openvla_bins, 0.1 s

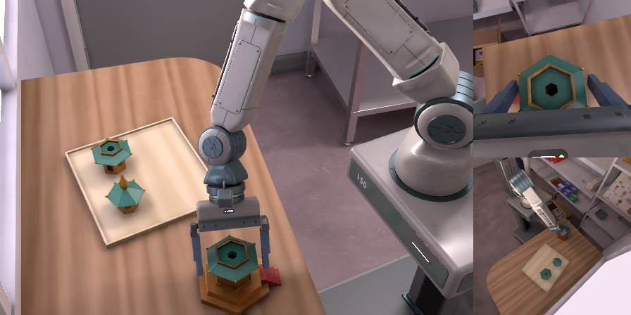R -7 196 1105, 8 99 15, -99 9 -7, 110. Camera 1805, -1 -71 -70

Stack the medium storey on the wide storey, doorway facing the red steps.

128 123 124 128 129 129 255
